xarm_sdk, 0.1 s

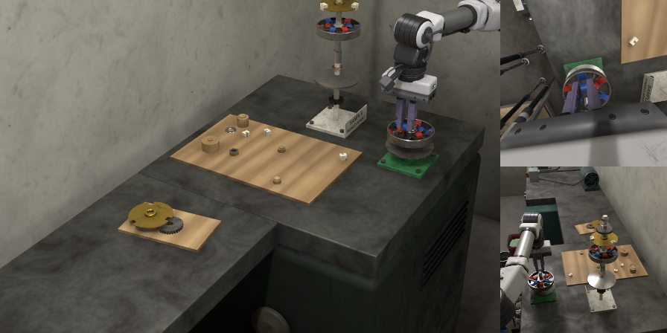R 580 -46 982, 0 -1 -100, 96 -29 1, 13. Base. Camera 465 1569 1856, 25 -82 -52, -96 -27 -3
arm.set_servo_cartesian([579.8, -45.6, 981.5, 179.6, 0.3, 73.4])
arm.set_gripper_position(102)
base.move(0.0, 0.0, 0.0)

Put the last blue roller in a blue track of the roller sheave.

arm.set_servo_cartesian([579.8, -45.5, 981.5, 179.6, 0.8, 73.4])
arm.set_gripper_position(82)
